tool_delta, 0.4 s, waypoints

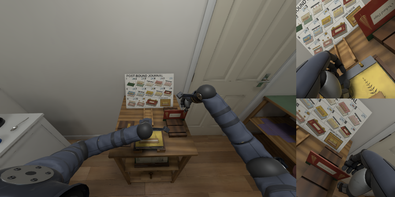R 228 442 449, 0 100 0, -3 0 100, 29, tips 15 24 124, 21 69 126, 4 69 126, -12 70 122, -28 71 109. L 4 571 376, 1 99 10, -1 10 -99, 8, tips 18 -30 107, 18 -62 108, 7 -44 66, -10 -41 59, -21 -41 54. Base. Camera 632, 0 63 78, 100 0 0

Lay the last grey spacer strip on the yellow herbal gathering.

R500500500500500500501t500500500l500500500 L500500500500500500509t500508501i499491500m500500502r500501501l500500500 B500500500
